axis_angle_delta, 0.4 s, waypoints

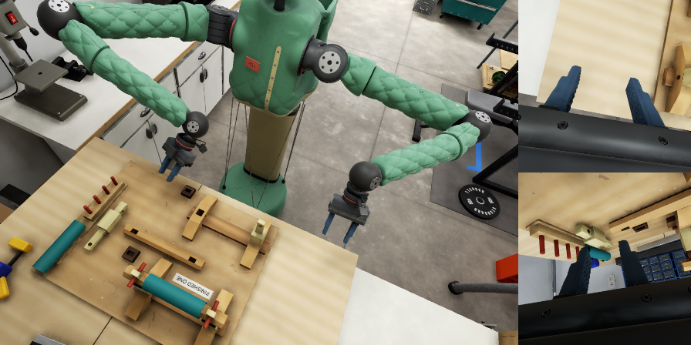R 681 -118 161, 66 -24 -71, 34 94 1, 36. L 648 484 199, 57 1 -82, 2 -100 0, 58. Base. Camera 1084 326 1018, -54 -15 -83, -41 91 10

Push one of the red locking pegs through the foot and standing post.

right position: 5.8 -14.5 -2.4; rotation: 0.01 0.03 -1.00 8.4
left position: 0.0 -0.1 0.0; rotation: 0.95 0.28 0.10 0.1
base: 0.0 0.0 0.0
